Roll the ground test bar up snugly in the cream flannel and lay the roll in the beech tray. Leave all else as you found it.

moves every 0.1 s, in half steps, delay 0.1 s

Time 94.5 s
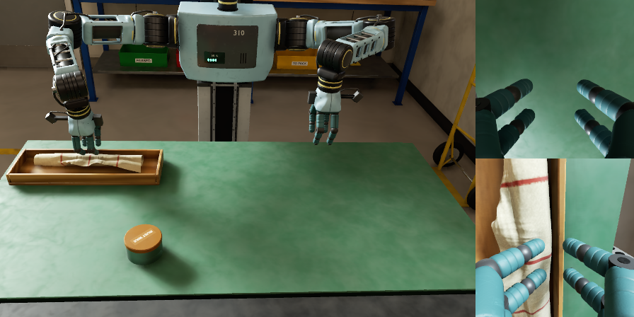C535 R399670493498597525493475596016t518483629i519515629m481516629r481484629e373604550 L561647487500600500505500400044t518530631i519470631m481470631r481531631e605596549

Rt500492502i500510502m500509502r500491502
Rt500490502
Rt500489502i500509502
Rt500490502
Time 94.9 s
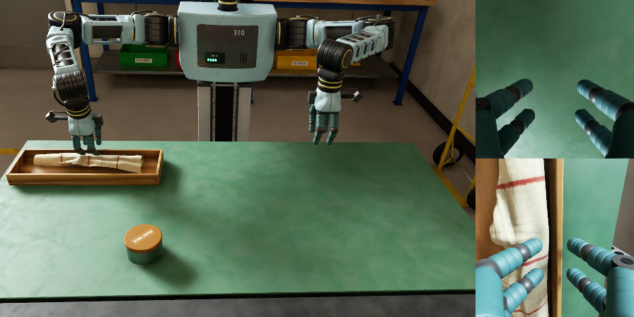C535 R399669493498597526493474596027t518479630i519522630m481522631r481478630e373604550 L561647487500600500505500400044t518530631i519470631m481470631r481531631e605596549

Rt500491502r500497501
R500500500t500486501i500506500m500506500r500491501
R499482503t500475500i500514500m500514500r500481500
R498462507t500474499r500479499
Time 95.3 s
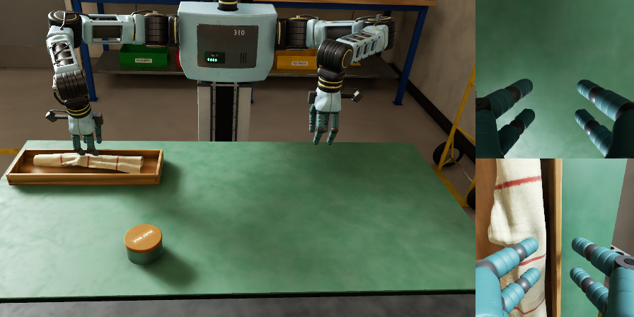C535 R399669493498597525493475596037t518474631i519527631m481526631r481474631e373603550 L561647487500600500505500400044t518530631i519470631m481470631r481531631e605596549

R498438522491500499500t501477498r500482499
R499420543482500498500t500496499r500496500
R497406565471500498500t500507501i500492499m500492499r500510500
R495402577465500498500t500517501i500481497m500481497r500522498
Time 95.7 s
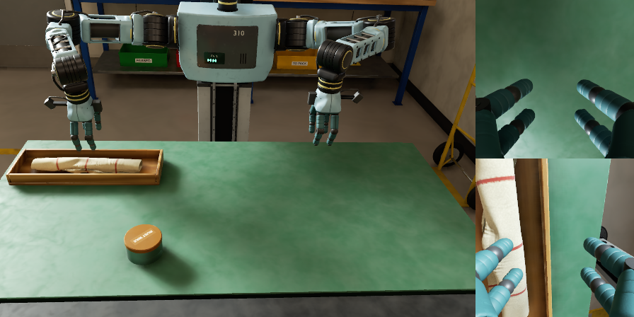C535 R398659497498598519493480598070t519451630i519537631m481537631r481457631e371604555 L561647486500600500505500400044t518530631i519470631m481470631r481531631e605596549

R495416570467500497500t500507501i500502500m500502500r500503500
R497436555474500499500t500503500i500504500m500504500r500500501
R499462532485500499500t500499500i500511501m500512501r500492501
hold
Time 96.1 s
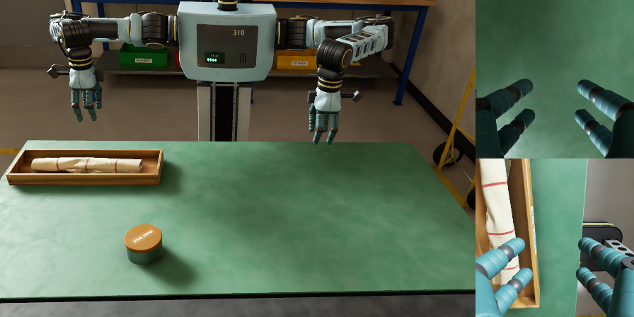C535 R398646507499600501493499600055t519462631i519533630m481533631r481466631e365610572 L560647487500600500505500400044t518530631i519470631m481470631r481531631e605596549

hold
hold
hold
R505508492506500500500t500506500i500494500m500494500r500506500
R514516474511500500500t500512500i500488500m500488500r500512500
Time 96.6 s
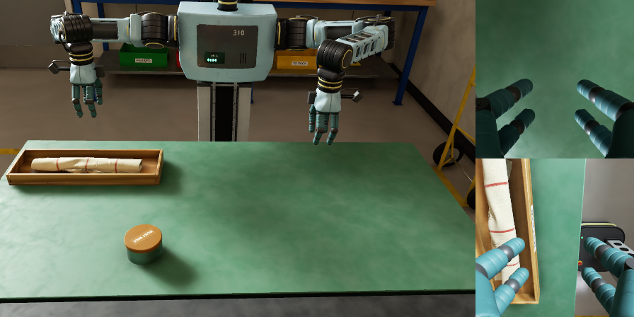C535 R398645508500600500493500600059t519462631i519537631m481538631r481462631e365611574 L561647487500600500505500400044t518530631i519470631m481470631r481531631e605596549

R522530451518500502500t500512500i500488500m500488500r500512500
R530538433524500502500t500502500i500496500m500496500r500504500
R536548420529500502500t500508498i500488497m500487497r500512497e544444383
R538552415530500501500t500503499i500496499m500496499r500504499e559448373
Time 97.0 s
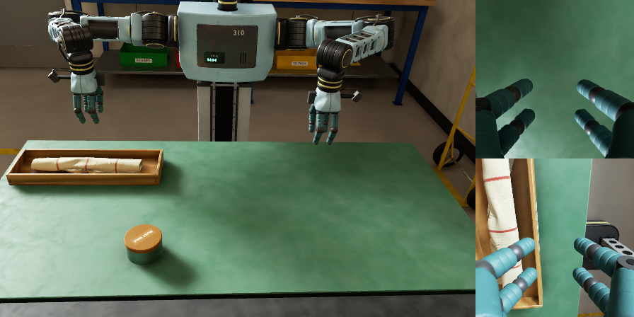C535 R400649502499600509493491599038t519473631i519527631m481528631r481473631e367606564 L560647487500600500505500400044t518530631i519470631m481470631r481531631e605596549

R533556423524500502500t500510498i500487497m500487497r500514497e562462387
R526554439516500503500t500501500i500498500m500498500r500503500
R516548458507500502500t500498501i500504501m500503501r500497501
R507540474i500507502m500506502r500493502
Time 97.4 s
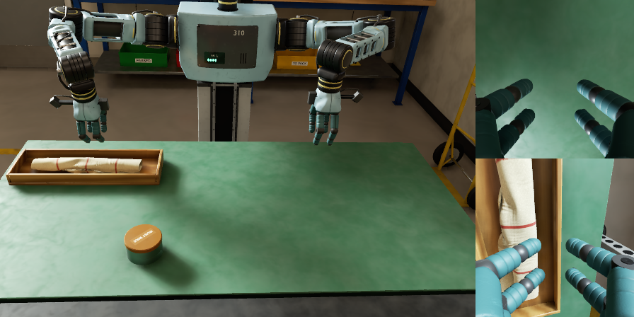C535 R406658489498597525493475597023t519479629i519518629m481518629r481482629e376599546 L561647486500600500505500400044t518530631i519470631m481470631r481531631e605596549

R501526487i500505502
hold
hold
hold
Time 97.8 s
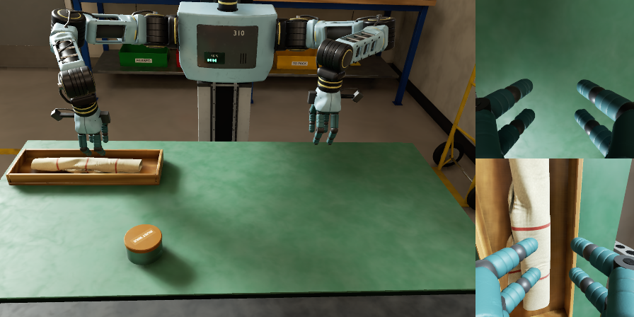C535 R407663485498596526493474596033t519475631i519524631m481524631r481476631e379600542 L561647487500600500505500400044t518530631i519470631m481470631r481531631e605596550

R501500502
hold
R501508502
R502522499
R502534499
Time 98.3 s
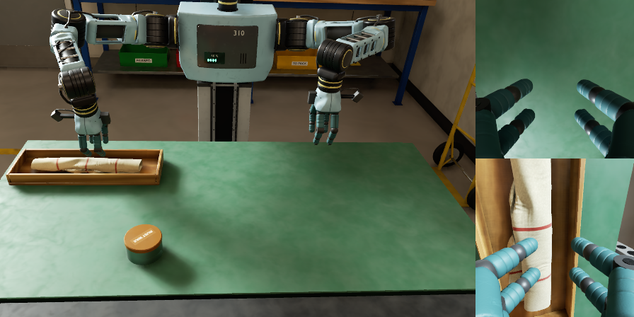C535 R407664485498597526493474596033t519475631i519524631m481524631r481476631e379600542 L561647487500600500505500400044t518530631i519470631m481470631r481531631e605596550

R500540500
R498532507
R498518518
R498508529
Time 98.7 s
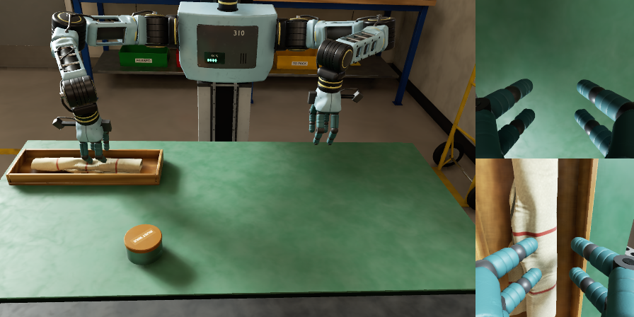C535 R407669485498597525493475596033t519475631i519524631m481524631r481478630e379602541 L561647487500600500505500400044t518530631i519470631m481470631r481531631e605596550

R498506535r500497501
R497504537t500501501
R496504540r500496501
R496504540
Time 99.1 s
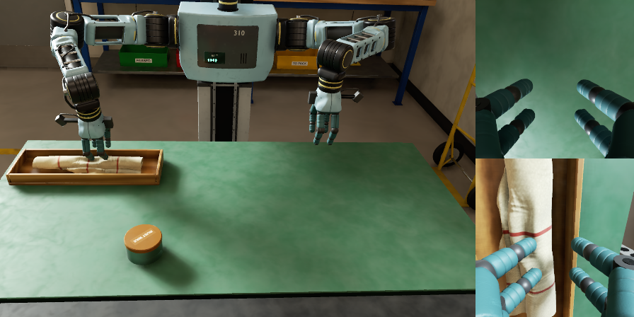C535 R407669489498597524493476597035t519474631i519524631m481524631r481477630e377602544 L561647487500600500505500400044t518530631i519470631m481470631r481531631e605596549

R496504540t500503500r500496501
R496506540
R495508538r500497501
R497508533t499504500r500497502
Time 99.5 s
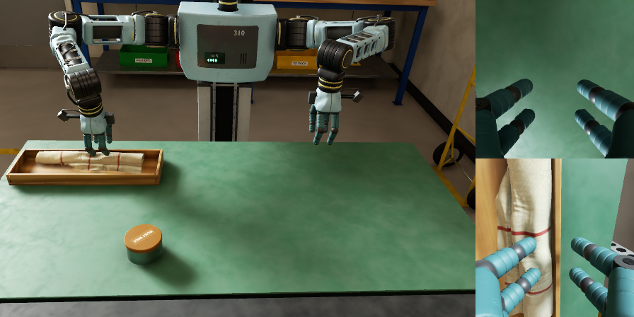C535 R406669495498597524493476597035t519474631i519524631m481524631r481476631e374603549 L561647487500600500505500400044t518530631i519470631m481470631r481531631e605596549

hold
hold
Rt500507499r500497501
Rt500508499
Rt500509499
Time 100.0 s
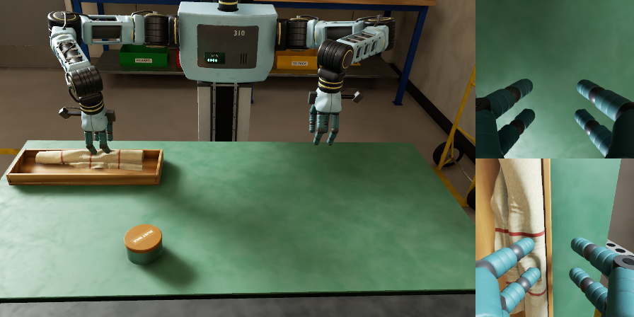C535 R406668497498597523493476597037t518471632i519524631m481524631r481475632e372604552 L561647487500600500505500400044t518530631i519470631m481470631r481531631e605596550

R499510513t500510498r500497500
R498510518
R498510522t500511498
R497502520t500511498
R496494519t500505499i500495499m500496499r500504499
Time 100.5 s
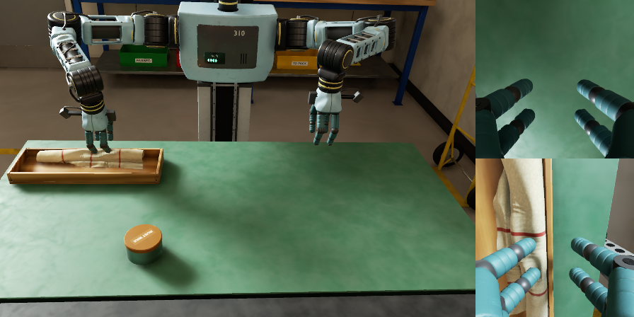C535 R406669498498597524493476597033t518476631i519524631m481524631r481475631e372604552 L561647487500600500505500400044t518530631i519470631m481470631r481531631e605596550

R498486507t500503499i500488497m500489498r500512498
R500478496e507486489
R503476480t500501500i500494499m500494499r500507499e513482478
R504482471t500494502i500508502m500508502r500493502e517478472
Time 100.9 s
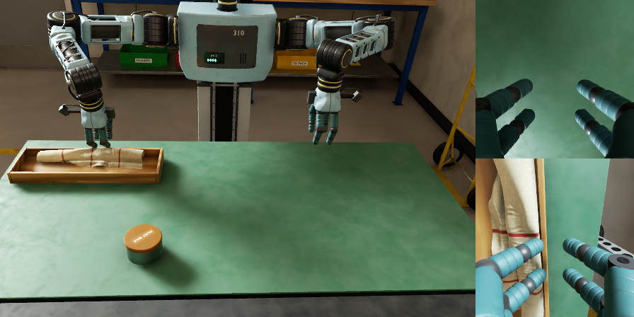C535 R406667499498597526493474596017t518482629i519515629m481516629r481484629e372604553 L560647487500600500505500400044t518530631i519470631m481470631r481531631e605596549

R504492464i500510502r500491502e520488467
R502498465t500495501e520492467
R502502476m500504500e514498475
Rr500498500e510494486
